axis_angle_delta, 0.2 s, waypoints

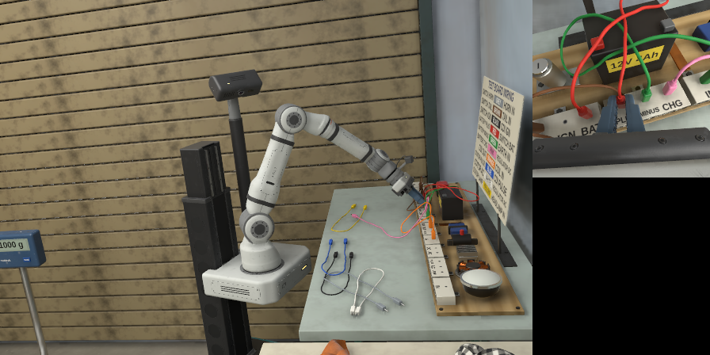R 566 350 877, 70 10 -71, 14 -99 0, 11. Base. Camera 1146 -1566 1534, -53 81 -25, 85 51 -12

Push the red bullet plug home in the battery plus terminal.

position: 0.0 0.0 0.0; rotation: 0.39 0.89 -0.22 0.1; gripper: 2.6
base: 0.0 0.0 0.0
